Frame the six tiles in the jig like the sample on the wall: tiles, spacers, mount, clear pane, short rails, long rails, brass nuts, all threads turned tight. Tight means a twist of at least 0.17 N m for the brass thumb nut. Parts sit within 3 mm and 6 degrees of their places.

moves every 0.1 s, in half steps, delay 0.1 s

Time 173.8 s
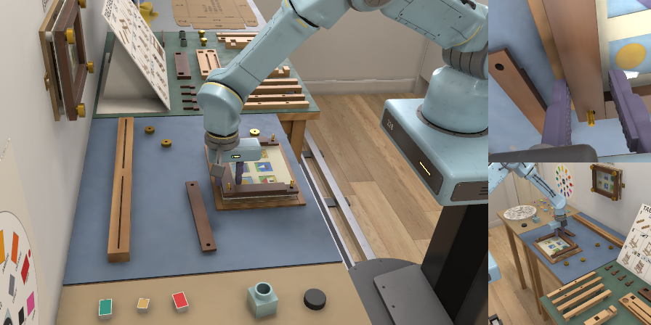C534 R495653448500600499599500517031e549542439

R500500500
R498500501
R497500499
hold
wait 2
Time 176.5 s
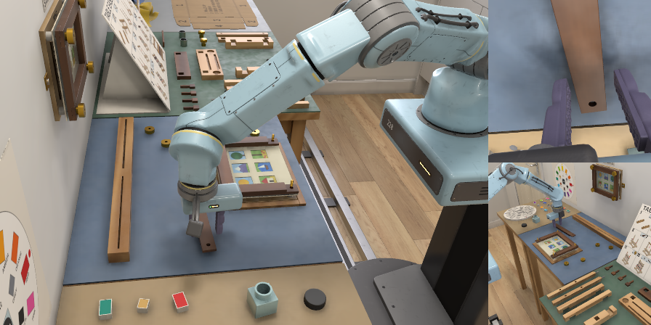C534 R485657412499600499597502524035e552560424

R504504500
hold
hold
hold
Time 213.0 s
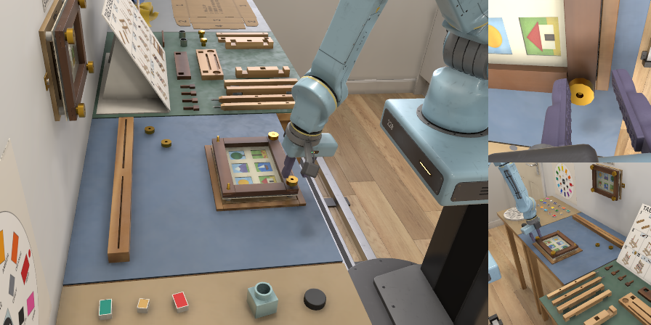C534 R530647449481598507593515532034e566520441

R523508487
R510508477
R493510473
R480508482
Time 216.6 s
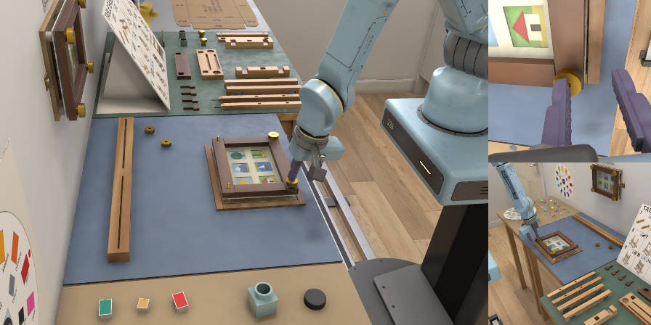C534 R532648446482598508594515532034e568521436

hold
R485506500
R477506503
R482508514
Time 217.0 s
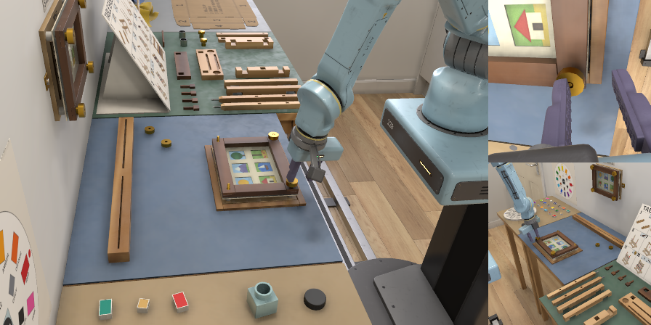C534 R531648446482598507594515532034e569522435

R495508524
R510508524
R522508513
R524508495
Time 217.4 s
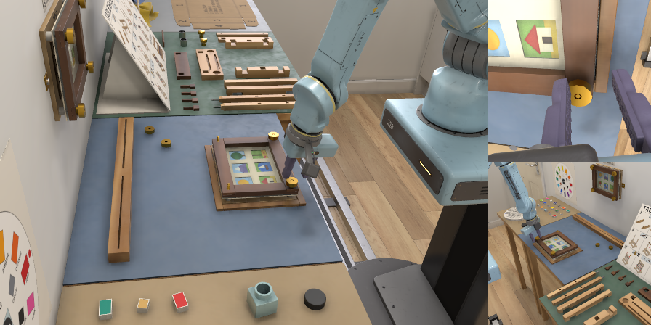C534 R530648449481598507593515532034e564520442

R519508482
R505508474
R490508474
R478508483
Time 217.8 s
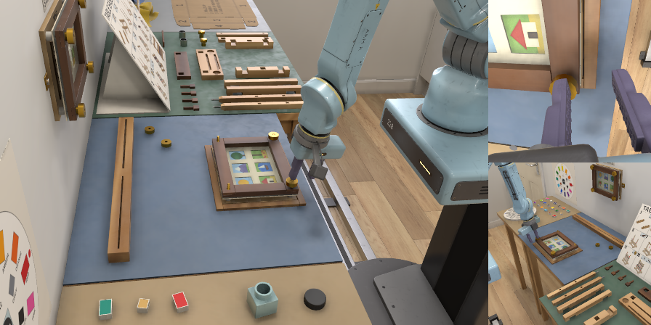C534 R533648448481598508594515532034e565520441

R472508500
R478508515
R491508525
R507508523
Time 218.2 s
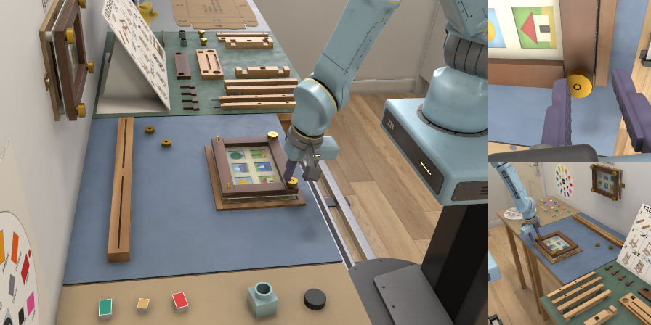C534 R530648447482598507593515532034e568523435

R519508516
R523508499
R519508484
R507510475e534518428
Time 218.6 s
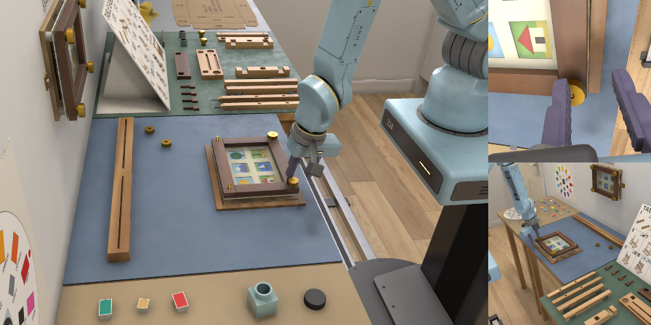C534 R532648450481598508593516532034e562519448

R494508474e547528403
R484508481e529526432
R477508496e503518475
R477502503e497510493
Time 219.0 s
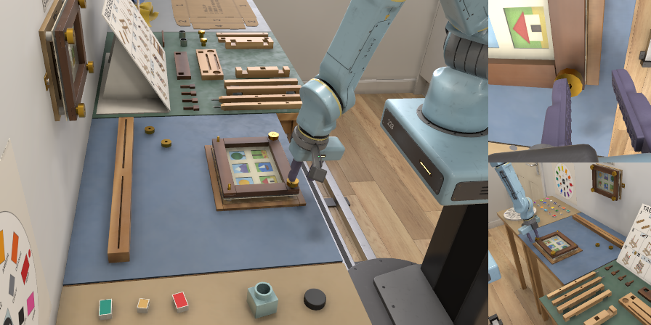C534 R532648446482598508594515532034e570522433

R484496502e504506490
R491496495494500490500e508510482
R495498487488500475500e498518484
R495502487486500471496e483522494
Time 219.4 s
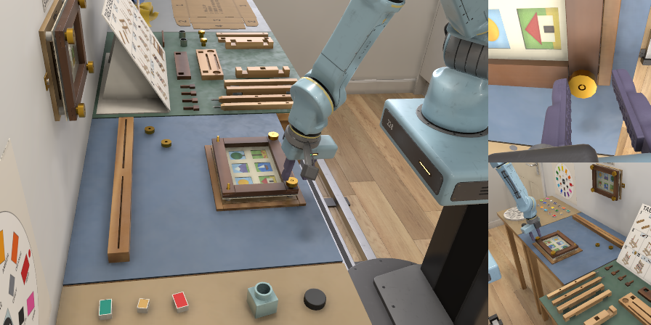C534 R529647446485599506594512532034e571524430

R496508495492500480500e481516501
R500512500e486512502
R502514499
R502512499500500500488
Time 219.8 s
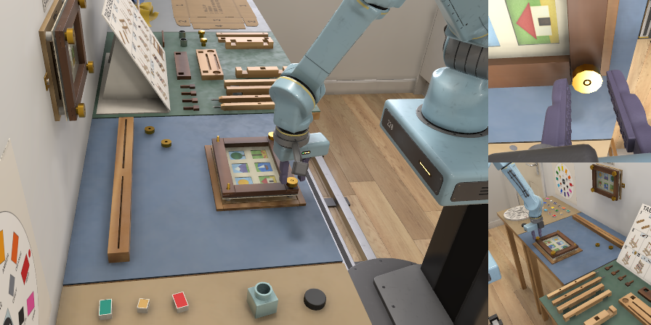C534 R528649445500600499595501532030e568528429

R503506501
R503502501
hold
hold
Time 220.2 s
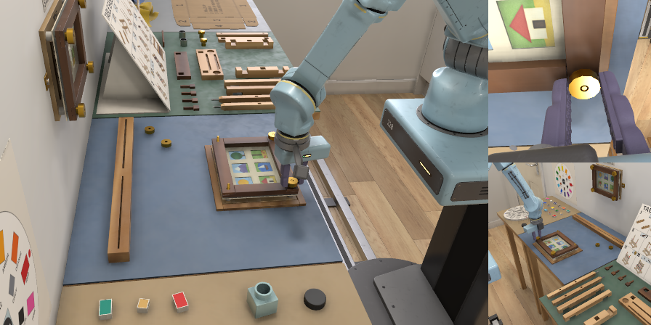C534 R529650445500600499595500532024e567529429

hold
R499502503498526501490
R500502504498552501500
R500502506500566500500
R500502506502570499500
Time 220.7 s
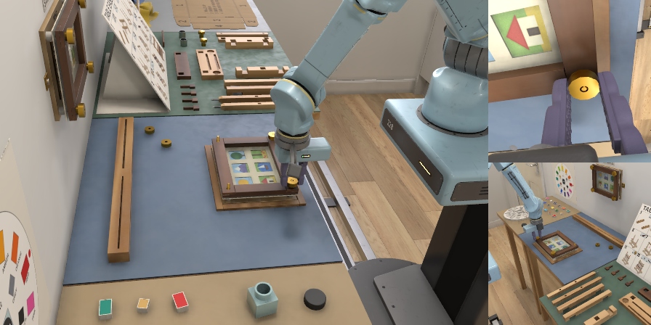C534 R529650446500600499599501513023e567530428

R500500504500556500500
R501500502500538500500
R501500502500520500500
hold
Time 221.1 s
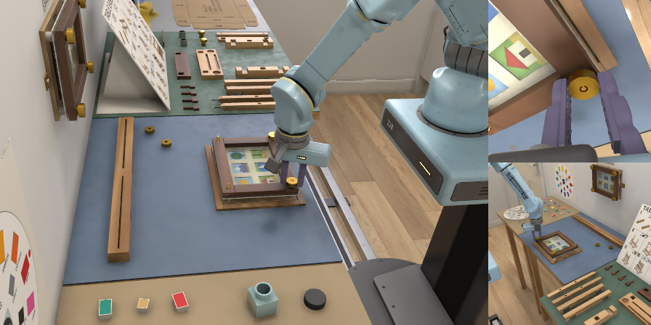C534 R529650447500600499597500474023e569532424

hold
R498500501500502500510
R496500501500502500507
hold
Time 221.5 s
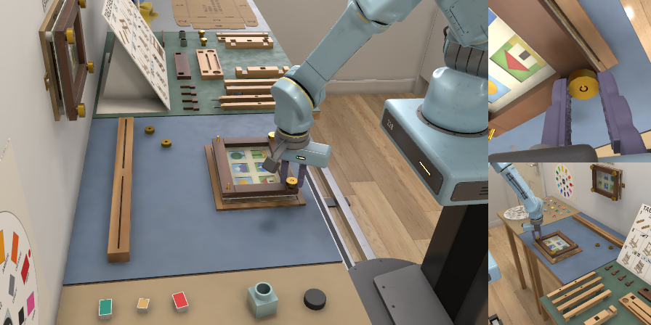C534 R529650447499600499596500472025e570532424

hold
hold
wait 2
R500488500
R498472501500498500504
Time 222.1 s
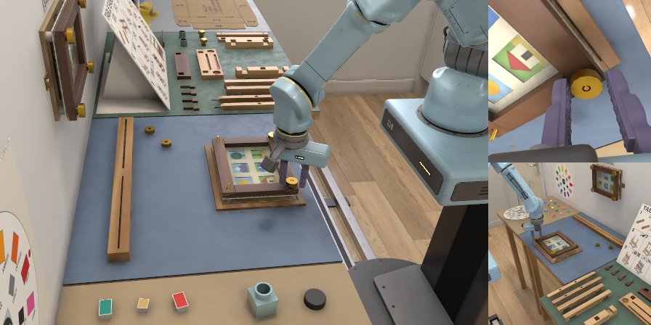C534 R529650447500600499596500471030e569533424

R487460510500488500500
R469458524500474500500
R443474540500454500500
R421492556500434500500
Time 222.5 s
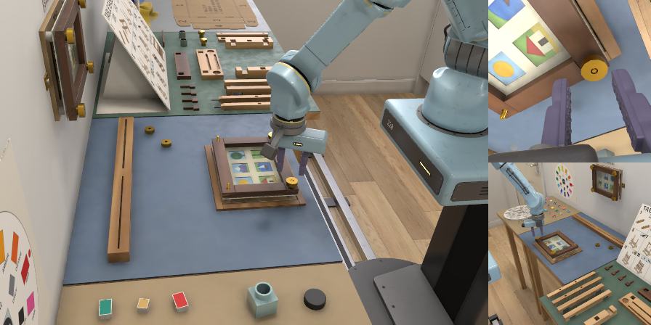C534 R525643449500600499598500480034e571528427

R409500563500426500500
R410500565500424500500
R411500562500426500500
R411500562500426500500
